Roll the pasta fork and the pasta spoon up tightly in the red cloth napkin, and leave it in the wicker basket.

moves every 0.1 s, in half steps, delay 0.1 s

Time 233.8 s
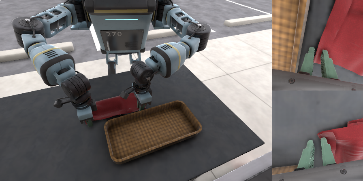C546 R452638331501600495463506593016e398563385 L509640352502600495464505593016e568569400

R499468504 L499468504
R494440511502502501510 L496438511500500500510
R479436537508502503500 L484434541506502502500
R465452567511504504506 L474452572511504504506
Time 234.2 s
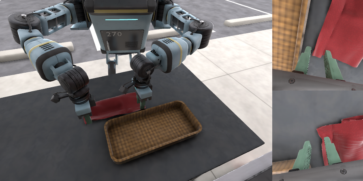C546 R450628335501600497464503593029e394557387 L507630356501600497464503593029e570564400

R460474575513504504500 L472474579513504504500e515486507
R464490566511504504500 L475490570513504504500e506496502
R479500537508502503500 L484500541e504500501
R493504515
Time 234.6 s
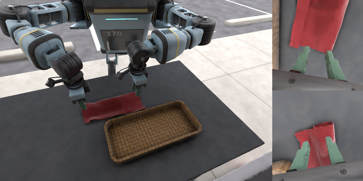C546 R444624347498600503466496594035e385554390 L502626370499600504467495594035e572563401

L500498500
hold
R500504500 L500504500
R501524498 L501524498
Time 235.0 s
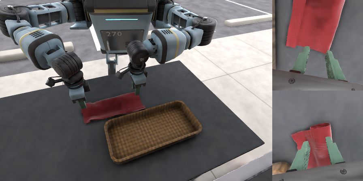C546 R443624348498600504466495594035e384554390 L502626370498600505467495594035e572563401

R503546499 L501546498
R504554499 L501554496
R503550499 L499550496
R502542501 L499542497
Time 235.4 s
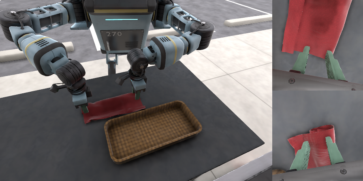C546 R444634348498600505466495594035e385558389 L502635370498600505467495594035e571567401

R502532501500500500494 L500532500500500500494
R501516498 L500518500
R500506500500498500490 L500506500500498500490
L500502500500498500490
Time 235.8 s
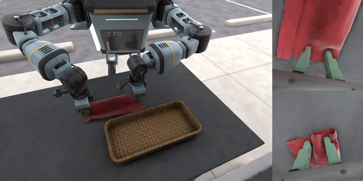C546 R444639347498600505466495594023e387561389 L502641370498600505467495594022e571571401

R500502500501498498492 L502502501500498500492
hold
R498502499500500500493 L503502499500498500495
R498502499500500500493
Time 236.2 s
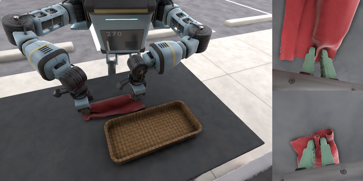C546 R444639348499600505465495594008e386562389 L502641370498600505465495594007e571571401

R500504500500498500500e505496497 L500504500500498500495
Le498494499
L500502500
R498502499 L500500500
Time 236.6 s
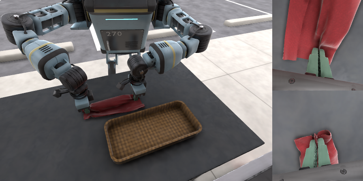C546 R444639348499600505464495593005e387560389 L502641369498600505464495593002e571571401

R498498499500498500500 L500498500500498500500
hold
L500498500
hold
hold
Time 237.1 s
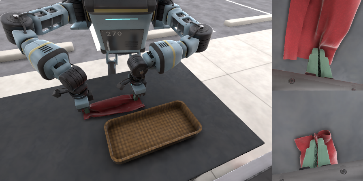C546 R444638348499600505464495593004e386560389 L502640370498600505464495593002e571570401

L500494500
L500488500500500500521
L500482500
L500480500501500498536
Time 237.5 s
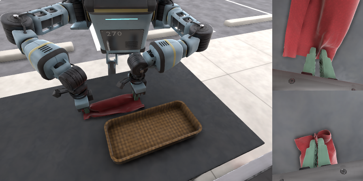C546 R444638348499600505464495593004e386560389 L502638370498600505463495593022e571569401

L500482500
hold
L499518504499504502500
L498540506499506502494
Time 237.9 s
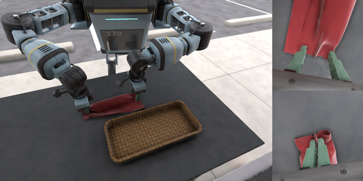C546 R444638348499600505464495593004e386560389 L502636370499600505464495593046e571568401

L499532504
L500512500500500500491
hold
L500504500503500499490
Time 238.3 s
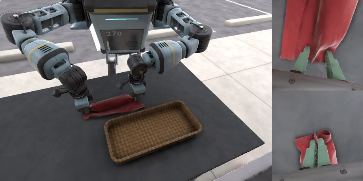C546 R444638348499600505464495593004e386560389 L502641370498600504466495594033e571571401

L500504500503498499490
L500504500500498500490
hold
L502504501500498500493
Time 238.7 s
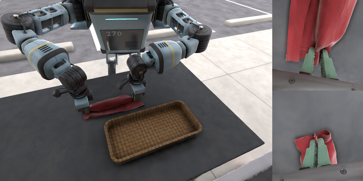C546 R444638348499600505464495593004e386560389 L502641370498600505465495594014e571571401

L502504501500498500493
hold
L502502501
L502500501501498498500
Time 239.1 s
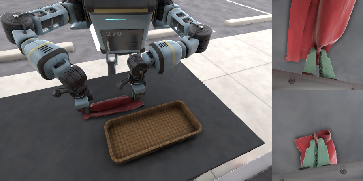C546 R444638348499600505464495593004e386560389 L502640370498600505464495593008e571571401

hold
hold
R507476498498500499500 L508476501498500499500
R513452498496500499500 L515450499494500498500e516464503
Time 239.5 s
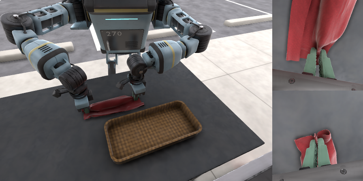C546 R444638348499600505464495593004e386560389 L502640370499600505464495593008e571571401

R521434499492500497495 L522432497492500497500e523454508
R527430501491500497500 L526430498492500497500e524458510
R535424497489502496500 L533426496489502496500e529456514
R541430497487502496500 L542430495487502496500e537454521
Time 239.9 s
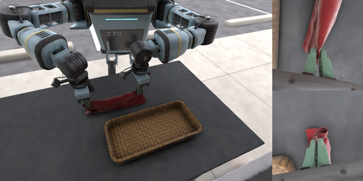C546 R449624347501600498464502593003e386554390 L507626370500600499464501593007e575563402

R552432494483500494500 L555430493484500492500
R565436494480500491500 L564438490478500491500
R575460495476502490500 L577458492476502490500
R583470490470502488500 L587470486472502489500
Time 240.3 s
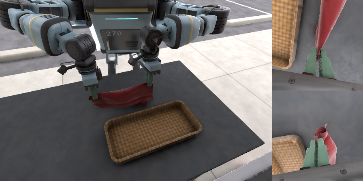C546 R461610346506599485465516592003e390546390 L519612368506599485465516592007e584554408

R588490481468502489500 L590488477470502488500
R584502469468502487500 L585502465468502487500
R570512447470500488500e548508488 L571514445470500488500e535510526
R555518430474500489500e546516488 L555518430473500491500e516510516
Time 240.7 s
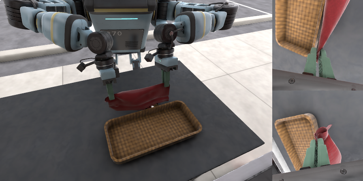C546 R479608341513592463469539587003e400545387 L538610362513592463469539586007e597553417

R536518428478500491500 L536516428479500493500
R523516438483500494500 L526514439485500493500
R510510463491500497500 L511510466491500495500
L504502489496500499500
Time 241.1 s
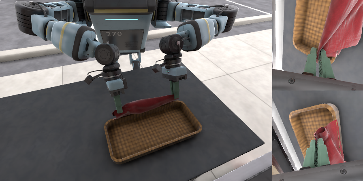C546 R487612327518585451471552580003e408549385 L545614349518585451471552580007e599555418

hold
hold
hold
R506516477499496502500 L502516486499496502500
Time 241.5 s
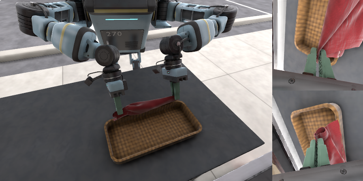C546 R487612327518585450471553580003e408549385 L545614348518585450471553580007e598556418

R511530455499494504500 L506530470499494504500
R516542444497494503500 L509542461499494504500
R519540443497494503500 L513542456499494504500
R519540447 L515540454
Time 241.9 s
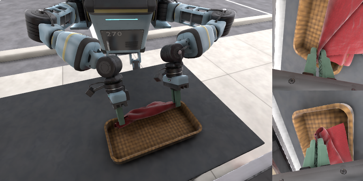C546 R489619318518585450467553578003e414555384 L547621342518585450467553578007e597559416

R519536449 L518536453e484514486
R520532452 L519532454
R518524459 L518526459
R509520480 L511522480
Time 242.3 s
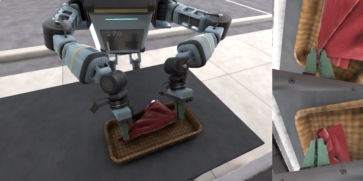C546 R493626307518585451466552578003e425563383 L550628332518585451466552578007e593563413

R499516502 L499516502
R489516520 L491516520
R486516529 L488514530
R486516531 L487516532
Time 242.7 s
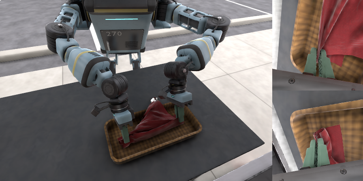C546 R493630308518585450466553578003e426566384 L550632333518585450466553578007e593565413

R487518532e473488498 L488518530
R488518530 L486520529
R489518528 L489518526
R491512516 L492512516
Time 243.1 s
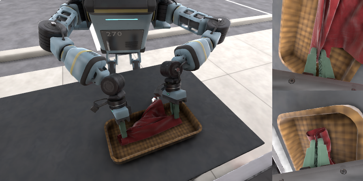C546 R490634315518585450466553578003e420564383 L547636339518585450466553578007e594567414

hold
hold
hold
hold
R500500500500500500517 L500500500500500500513
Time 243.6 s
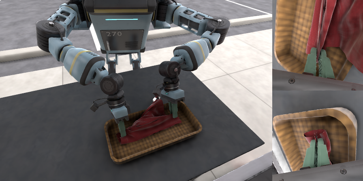C546 R490635316518585450466553578003e418564383 L547637341518585450466553578007e594568414

hold
hold
hold
R497486508 L497486508e505486504
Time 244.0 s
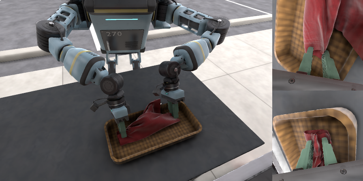C546 R490635316518585450466553578020e418564383 L547637341518585450466553578020e594568414

R491464520 L491464520e510476508
R486444531502500501503 L486444531e513468511
R484438537504500501500 L486438537502500501503e511470510
R486434537508500503512 L486434537508500503513e508462509
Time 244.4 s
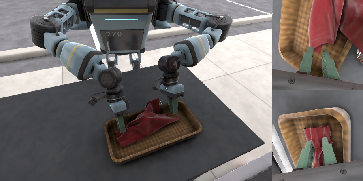C546 R488628320518585450466553578021e414559383 L545630345518585450466553578020e596564415

R486432537513500506500 L487430540515500505500
R487424538518500508517 L487424540521500507517
R487422540527500509500 L487424540527500509500
R490426537528500509513 L488428536527500509513
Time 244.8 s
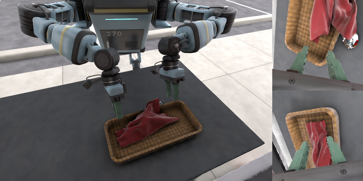C546 R485613328515589458464545582047e409549385 L542615353515590458464544582047e598556417

R492440531525500508500 L490440530523500508500
R495462522515500505500 L493460521515500505500
R497482508 L497482509508500503500
R499496502502500501500
